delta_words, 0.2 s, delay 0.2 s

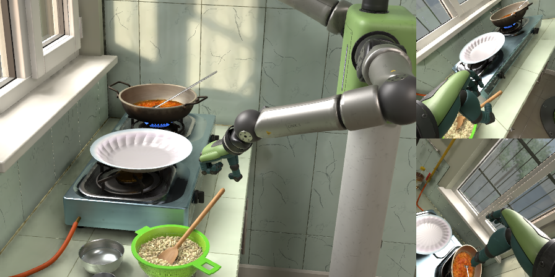R 28 217 1639, -40 92 6, -90 -38 -22, 96, tips 15 -12 123, 21 106 124, 4 106 125, -13 107 122, -28 104 102. L 53 638 1273, 11 97 20, 81 3 -59, 26, tips 16 -19 107, 16 -75 107, 6 -44 74, -10 -40 66, -21 -39 60. Camera 837, 1 39 92, 100 -3 0

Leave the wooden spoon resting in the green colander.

R right 0 L right 35 up 51 away 15 tipnear 3 tipleft 2 close 1t500500500i500500500m500501500r500501499l500500500
